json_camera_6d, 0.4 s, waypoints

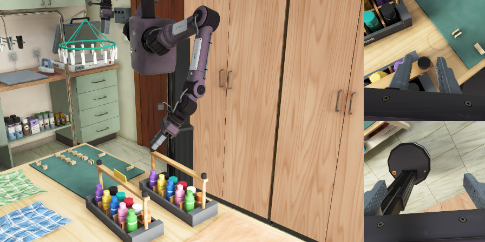R -434 -507 2155, -9 97 25, -39 -26 88, 110. L -112 96 1557, -63 76 16, -16 -33 93, 34. Base. Camera 827, 0 -94 -34
{"right": {"position": [-0.434, -0.507, 2.155], "rotation": [-0.918, 0.019, -0.396, -0.387, -0.260, 0.885], "gripper": 0.110}, "left": {"position": [-0.112, 0.096, 1.557], "rotation": [-0.759, -0.561, -0.330, -0.160, -0.332, 0.930], "gripper": 0.034}, "base": [0.000, 0.000, 0.000]}

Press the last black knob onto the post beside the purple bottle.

{"right": {"position": [-0.434, -0.507, 2.155], "rotation": [-0.918, 0.020, -0.396, -0.387, -0.260, 0.885], "gripper": 0.110}, "left": {"position": [-0.100, 0.047, 1.543], "rotation": [-0.759, -0.561, -0.331, -0.160, -0.332, 0.930], "gripper": 0.072}, "base": [0.000, 0.000, 0.000]}
